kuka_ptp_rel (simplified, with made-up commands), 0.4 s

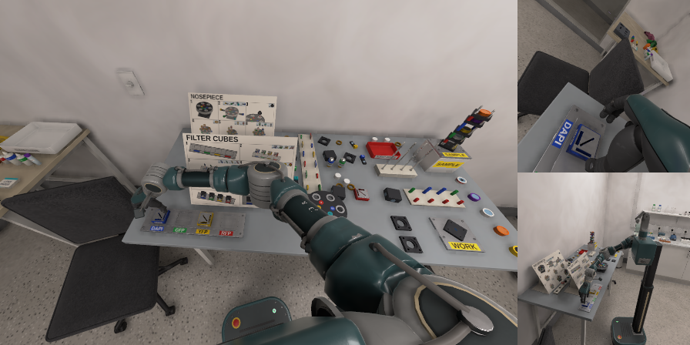R joints 65 -7 -88 60 65 -45 0, 523 288 75, 1 -1 -100, 36 93 0, 66, tips 15 6 125, 24 88 126, 7 86 125, -10 41 65, -22 40 58. Torso joints 823. Base. Head -14 51. Camera 129 -18 679, 61 -15 -78, -24 -97 0

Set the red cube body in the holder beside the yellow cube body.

PTP_REL {A1 8.00, A2 4.30, A3 2.62, A4 15.42, A5 -9.79, A6 -13.16, A7 28.55}
GRIP(65.4)
SET_index({index_x 0.0, index_y -1.2, index_z 0.0})
SET_ring({ring_x 0.0, ring_y -1.0, ring_z 0.1})
SET_little({little_x 1.1, little_y -1.1, little_z -0.1})
